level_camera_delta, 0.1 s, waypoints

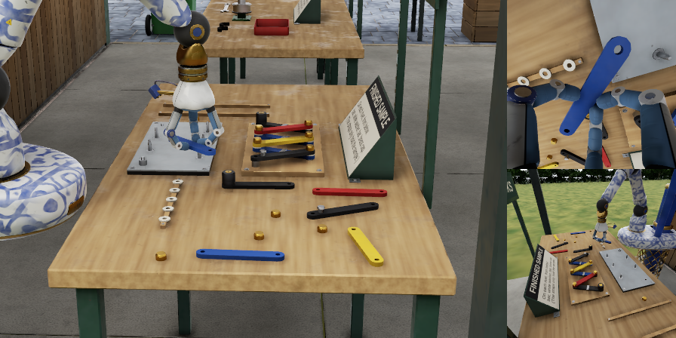R -124 556 1695, 0 100 -1, 78 0 62, 18, tips 0 -24 131, 9 11 128, -6 11 129. Base. Camera 1491, 0 34 94, 100 0 0

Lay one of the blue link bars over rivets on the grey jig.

R487501528501489500485t500512492i497492496m503491495
